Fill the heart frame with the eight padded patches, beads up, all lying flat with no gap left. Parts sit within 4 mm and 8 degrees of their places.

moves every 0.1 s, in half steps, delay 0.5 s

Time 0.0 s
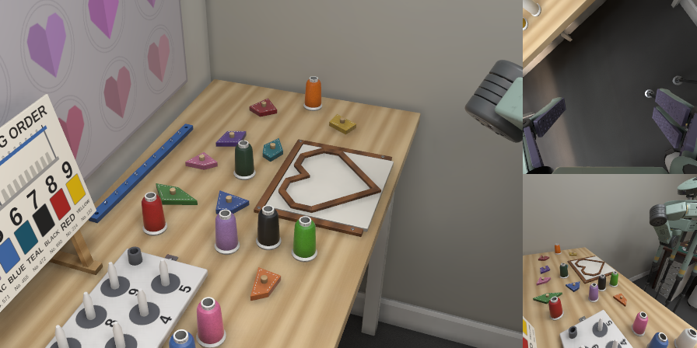C535 R597658380470595510581520555120e588618458

hold
B503500500
B512500500
B524501500
B536501499
B546501499
B553501499
B560501499
B563502499
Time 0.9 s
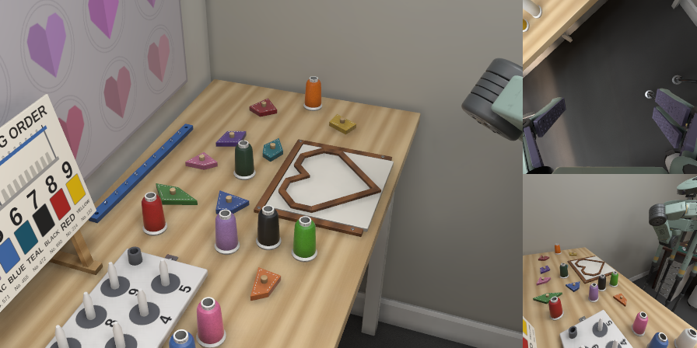C535 R594658381470595510581520555120e586618459

B566502499
B566502499
B563501499
B559501499
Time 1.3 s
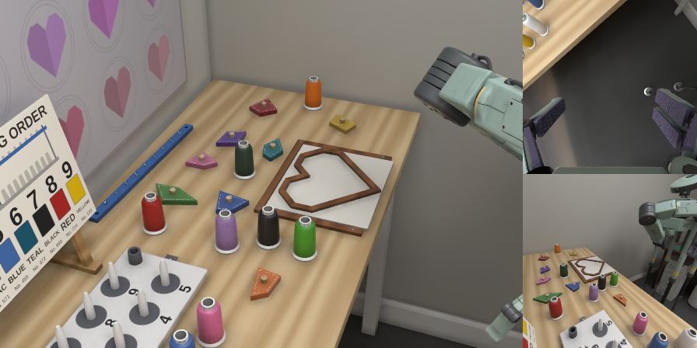C535 R577658393470595510581520555120e571618470

B551501499
B543501499
B532501499
B521501500
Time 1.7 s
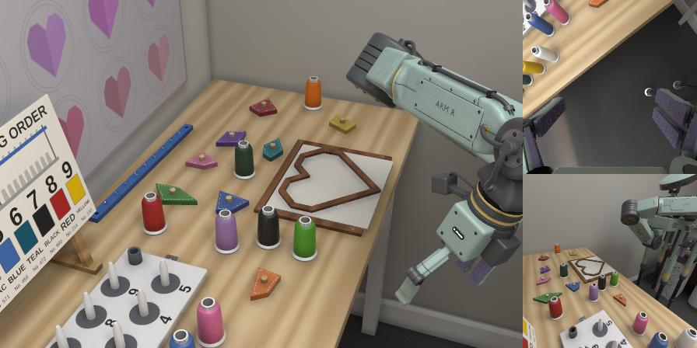C535 R553658409470595510582520554120e547618485

B510500500
hold
hold
hold
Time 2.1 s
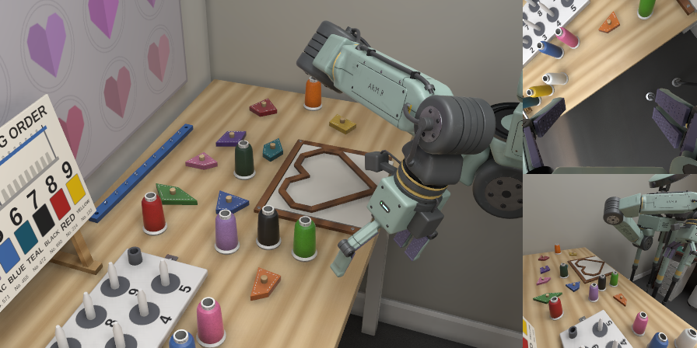C535 R535659421471595510582520554120e528618498

hold
hold
hold
R495502509500500500460
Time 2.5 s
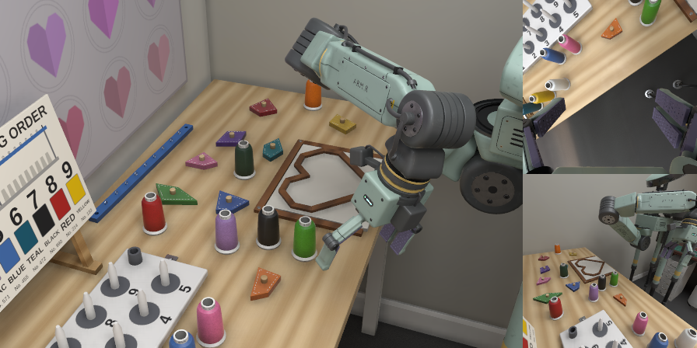C535 R532658423470595510582520554120e523618502

R487504520500500500460
R476508541495502502460
R465512561491502504460
R456516583484506509460e530552618
R450520598479508514460e568544649
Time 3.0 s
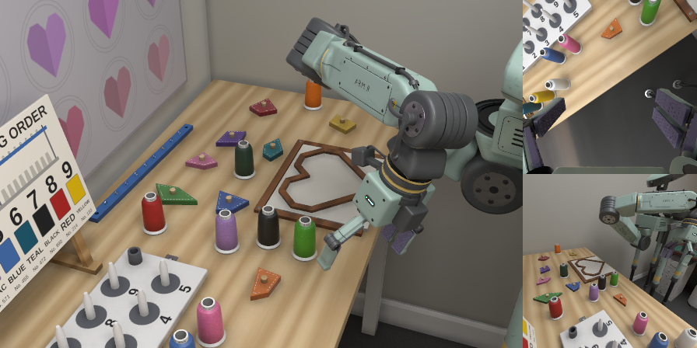C535 R532658423470595510582520554120e524618501

R450522607479510518460e601536655
R453522611483512520460e620538645
R457522615488512519460e625546623
R459522616494514520462e613560598
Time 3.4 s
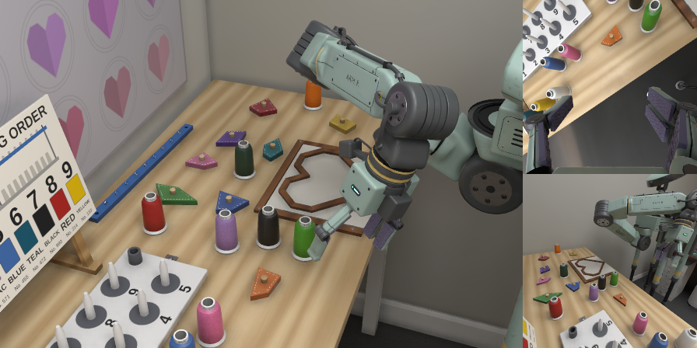C535 R527660431469595507582523553100e524624512

R463516616502516517500
R469508615507516513500
R470502616511518508500e579536539
R474500617512520502500e593494529
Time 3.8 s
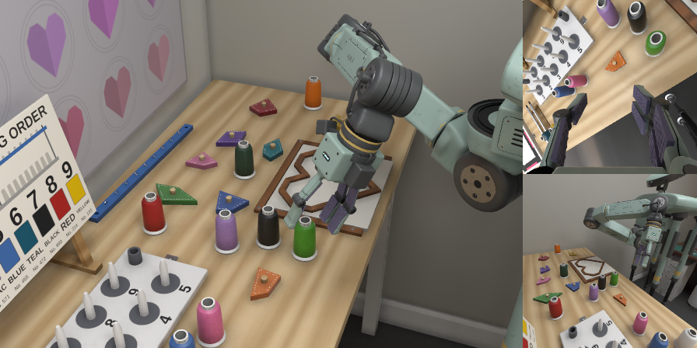C535 R517665453457590495581541542063e544633544

R478500619513520500500e597482522
R483500618513518500500
R486500621512518499500
R491502620510518498500
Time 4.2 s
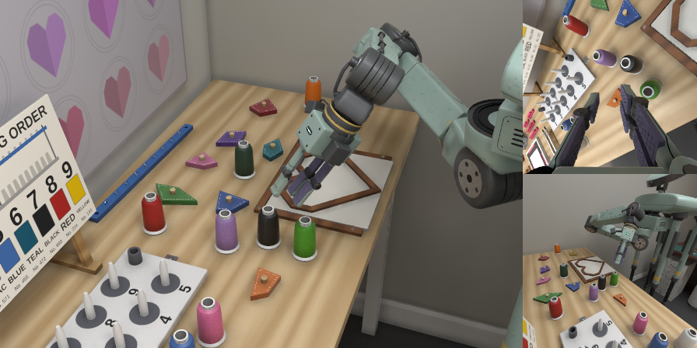C535 R509668475447585498579550534032e566646561

R497504621510518498500e562516506
R500508620510518498500e559516504
R503512622510518498500e556514500
R508518617508518498500
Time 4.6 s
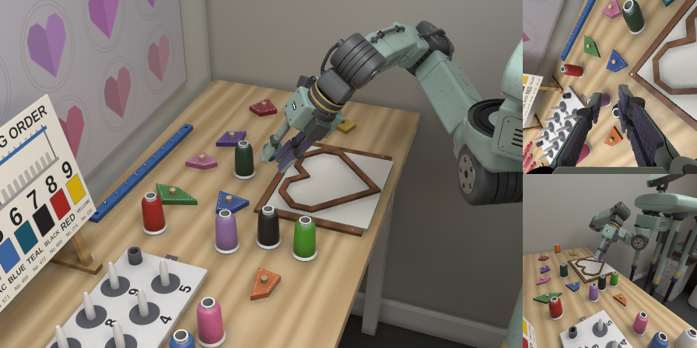C535 R504668504446583514583549527025e585647566

R511526608506518497500
R510534591504516497500
R509540568500514500500
R508542545499514502500
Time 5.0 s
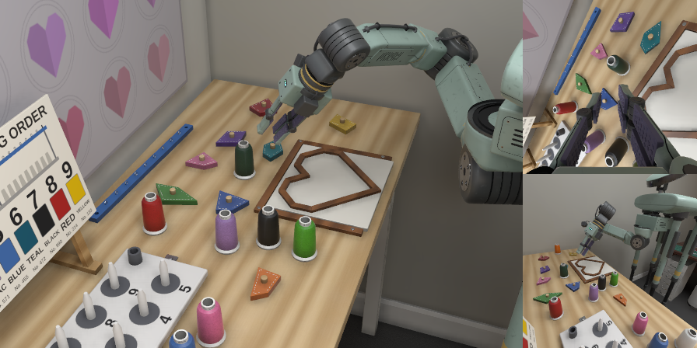C535 R503669530449582526586547519025e598652568

R504534522499510502500
R501524507499506502500
R499512502
hold
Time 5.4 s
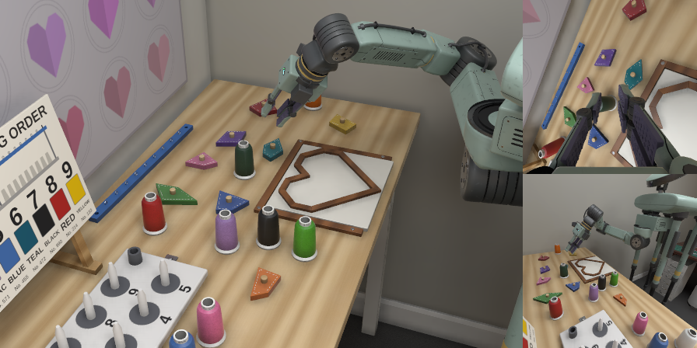C535 R505675553455582536589544510025e609657568

hold
hold
R498506504493500492500
R497514510484500483500
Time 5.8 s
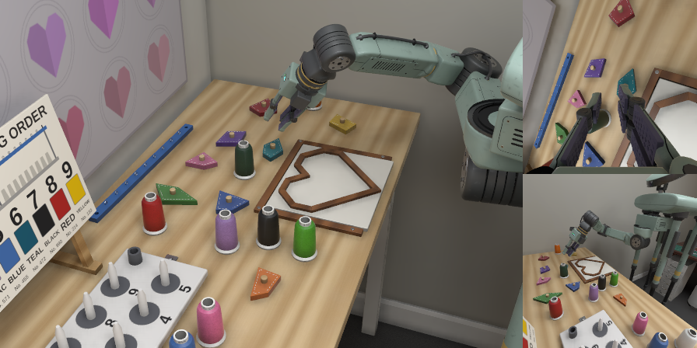C535 R506682560457582538589546503025e612663568

R493526517475500471500
R493538521468500463500
R492544523463500458500e445454501
R493544521465500459500e447438497
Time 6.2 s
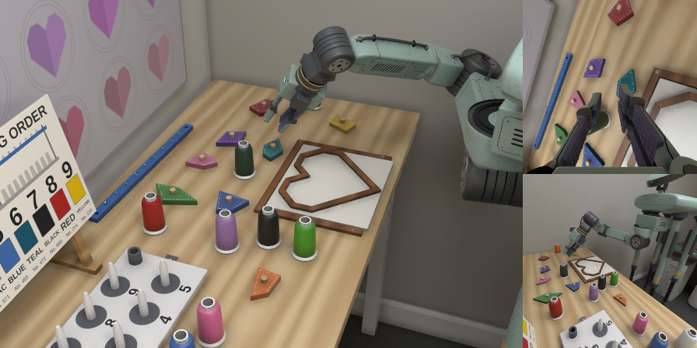C535 R506683560457582538589545503025e612663568

R494524515479500475500e465466497
Re485490499
hold
hold
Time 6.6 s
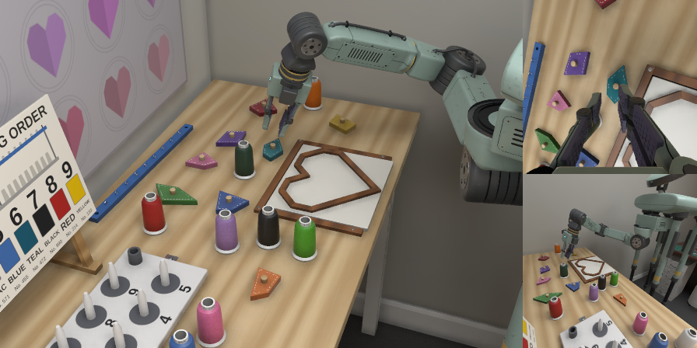C535 R505689564478596519597523496025e603661568

R501506503497502496500
R500514504493502492500
R498522504491500491500
R500528504493500492500
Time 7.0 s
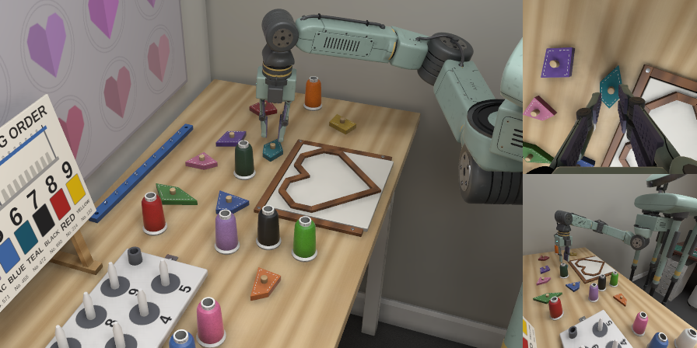C535 R504694567493600506600507494025e596654568

R500528504
R499524502
R500516500500500500500
R500510500
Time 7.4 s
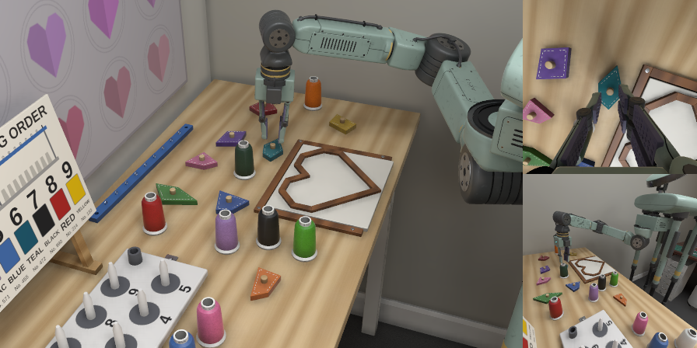C535 R504696567497600503600503493025e594654568

hold
R500502500
R500500500500500500475
hold
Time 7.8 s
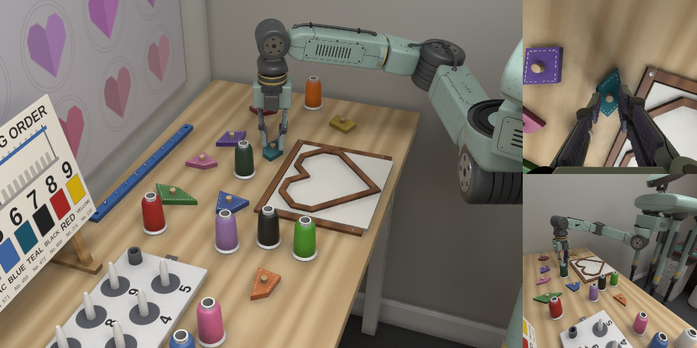C535 R504701568500600500600500493025e592657568

hold
hold
hold
hold
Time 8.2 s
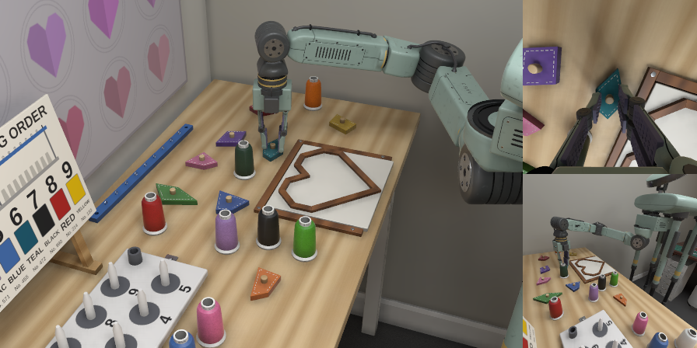C535 R504702568500600500600500493025e592658568

hold
hold
hold
hold
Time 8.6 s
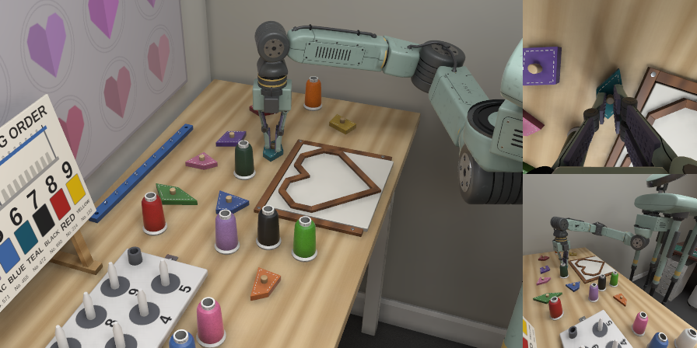C535 R504702568500600500600500493011e592658568

R500492500
R501480498500498500500e503484499
R504466488500488500500e504464497
R510456473500476500500e507448495
R517460446500456500500e514462496
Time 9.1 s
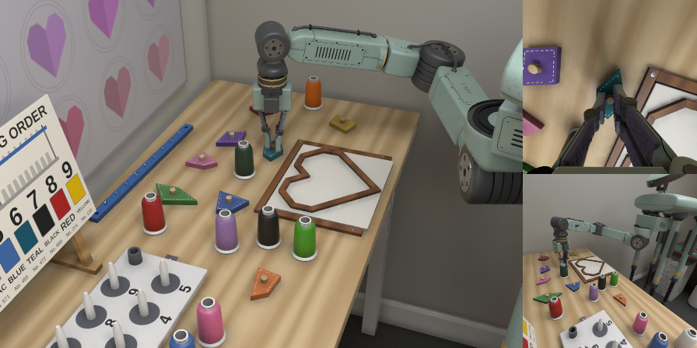C535 R504702568500600500600500493010e592658568

R525466423500438500500e519460494
R531476408498428499500e522460493
R534484398498424499500e515480497
R535492392498422499500e504500500
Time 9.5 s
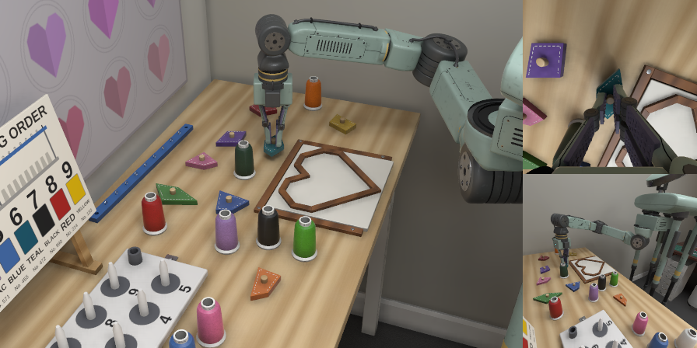C535 R504697566500600500600500499010e593654568

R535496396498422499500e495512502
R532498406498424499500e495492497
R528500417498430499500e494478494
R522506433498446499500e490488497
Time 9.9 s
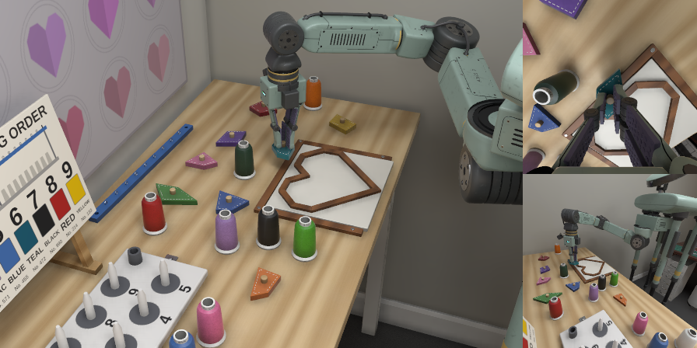C535 R510690549500600501590500544010e597645567

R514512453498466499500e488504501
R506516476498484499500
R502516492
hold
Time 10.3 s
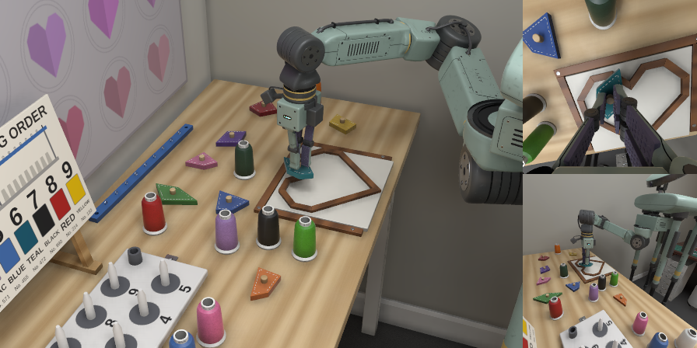C535 R517689528500600501552499585010e597644566

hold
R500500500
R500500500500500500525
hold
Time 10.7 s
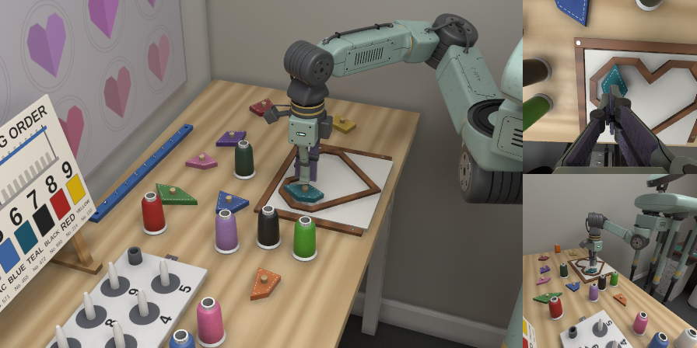C535 R519692519500600500532500595000e595643566

hold
hold
hold
hold
hold
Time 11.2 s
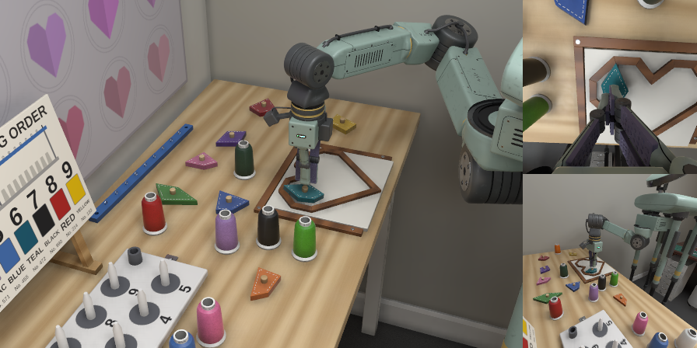C535 R520693519500600500532500595000e595644566

hold
hold
hold
R501504503504504505500
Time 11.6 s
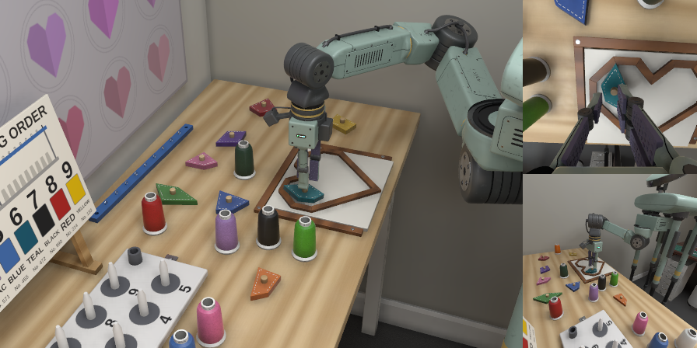C535 R520693519500600500532500595025e595644566

R502508505511510510500
R502512505512512511500
R502516505511512510500
R500520504506508506500
R500522504
R499518502
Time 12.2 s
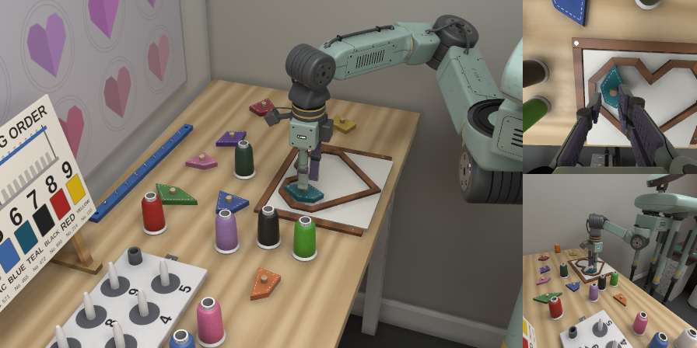C535 R520693519498600503534498594025e596644566

R499510502
R500504500
hold
R500500500500500500475
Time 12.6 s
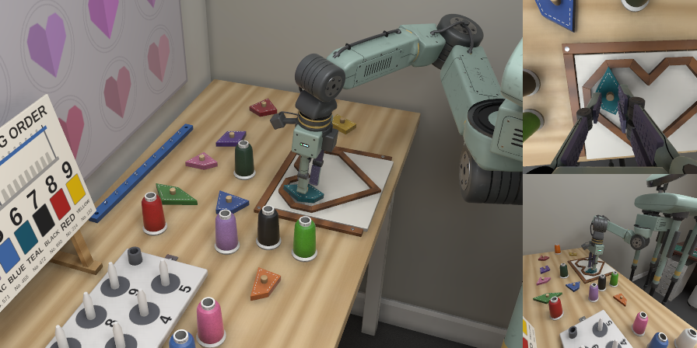C535 R520697520493599509541495591025e598643566

hold
hold
hold
hold
hold
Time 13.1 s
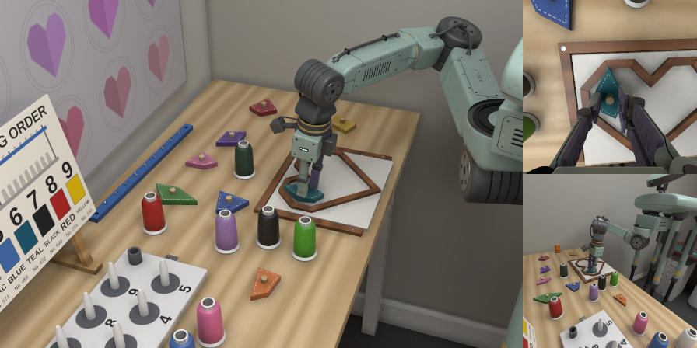C535 R520699521493599509541495591025e598645567

hold
hold
hold
hold
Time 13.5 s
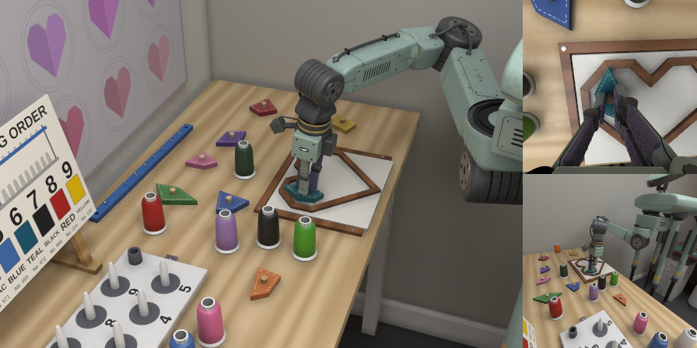C535 R520699521493599509541495591011e598645567

R500494500
R500488500e504486497
R500478500498506499500
R498468499496514495500
